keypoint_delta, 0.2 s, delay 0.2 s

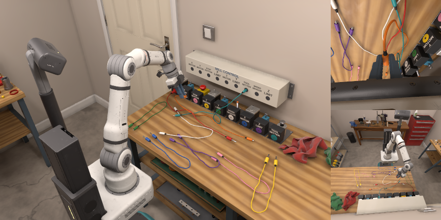R 7 925 1397, 34 93 -18, 45 1 89, 12. Base. Camera 1110, -5 59 81, 100 9 0

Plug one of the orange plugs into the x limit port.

R481511546527500549498500532 B500500500
